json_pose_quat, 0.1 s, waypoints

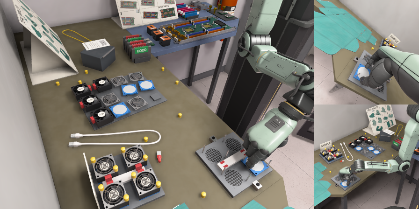R 408 319 39, 0 1 -100, 99 -14 0, 22, tips 19 28 149, 20 84 150, 8 54 75, -13 51 67. Base. Camera 889 398 594, -48 -55 -69, -79 61 5
{"arm": {"position": [0.408, 0.319, 0.039], "rotation": [0.002, -0.754, -0.657, -0.005], "gripper": 0.022, "thumb": [0.019, 0.028, 0.149], "index": [0.020, 0.084, 0.150], "middle": [0.008, 0.054, 0.075], "ring": [-0.013, 0.051, 0.067]}, "base": [0.000, 0.000, 0.000]}

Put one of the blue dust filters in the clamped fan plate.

{"arm": {"position": [0.408, 0.319, 0.036], "gripper": 0.006, "thumb": [0.020, 0.041, 0.146], "index": [0.022, 0.071, 0.147], "middle": [0.008, 0.054, 0.076]}}
